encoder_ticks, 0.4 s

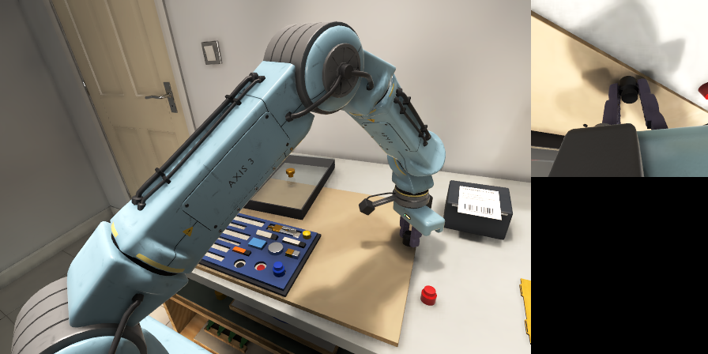R joints 26 52 0 84 -15 51 7, 596 -256 34, -1 -1 -100, -71 -71 1, 23. Torso joints 503. Base. Camera 16 -303 499, 72 50 -48, 51 -85 -12
2338,2639,2052,3007,1879,2631,2128,23,503,0,0,2048

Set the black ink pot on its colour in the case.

2305,2550,2048,3132,1895,2590,2169,0,503,0,0,2048
